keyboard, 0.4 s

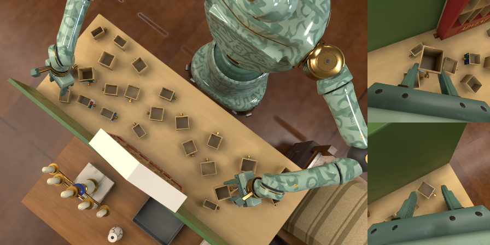R -483 1228 261, -39 87 -30, -60 0 80, 58. L 161 1206 -127, -53 84 -15, -27 0 96, 47. Base. Camera 1335, 0 100 10, 100 0 0

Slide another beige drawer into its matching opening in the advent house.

R> a1 f9 w9 k3 q28 j2 L> a80 f6 w61 k1 q24 x10
